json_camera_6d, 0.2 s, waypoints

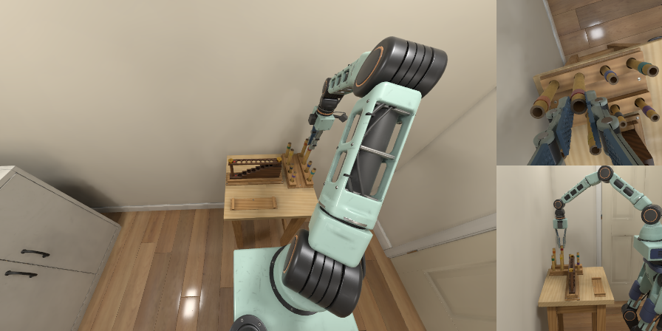R 315 -107 822, 1 62 78, 2 78 -62, 19. Base. Camera 761, 0 -62 -78
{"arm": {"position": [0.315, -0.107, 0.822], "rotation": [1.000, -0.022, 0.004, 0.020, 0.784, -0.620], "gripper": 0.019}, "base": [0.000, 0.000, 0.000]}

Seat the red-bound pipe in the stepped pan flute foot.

{"arm": {"position": [0.315, -0.119, 0.807], "rotation": [1.000, -0.022, 0.004, 0.020, 0.785, -0.619], "gripper": 0.011}, "base": [0.000, 0.000, 0.000]}
